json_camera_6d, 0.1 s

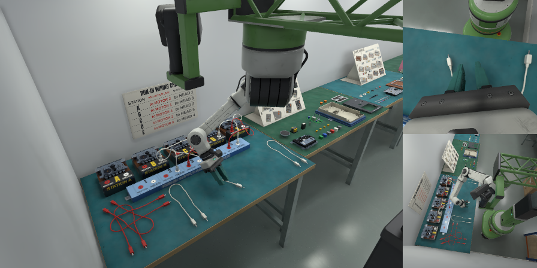R 97 206 1053, 52 85 11, -60 45 -66, 26. Base. Camera 812, -5 -84 -53
{"arm": {"position": [0.097, 0.206, 1.053], "rotation": [0.606, -0.277, -0.745, -0.601, 0.454, -0.658], "gripper": 0.026}, "base": [0.000, 0.000, 0.000]}

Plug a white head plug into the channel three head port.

{"arm": {"position": [0.099, 0.217, 1.058], "rotation": [0.599, -0.353, -0.719, -0.551, 0.469, -0.690], "gripper": 0.026}, "base": [0.000, 0.000, 0.000]}
